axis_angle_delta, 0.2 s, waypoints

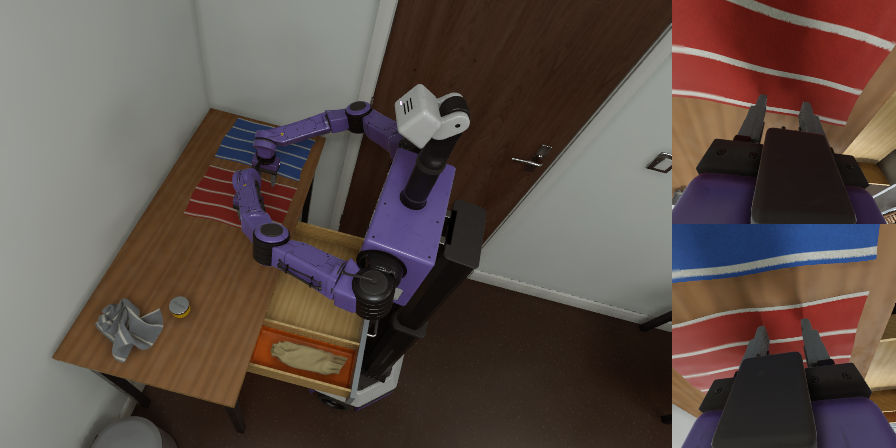R 563 -250 153, 0 0 -100, -99 -11 0, 48. L 542 -61 153, -1 0 -100, -99 -12 1, 48. Base. Camera 134 677 1365, 8 -57 -82, -94 -32 14

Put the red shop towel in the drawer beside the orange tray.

right position: 0.3 0.0 -1.7; rotation: -0.98 -0.01 0.17 0.4
left position: 0.3 0.0 -1.7; rotation: -0.10 -0.62 0.78 0.5
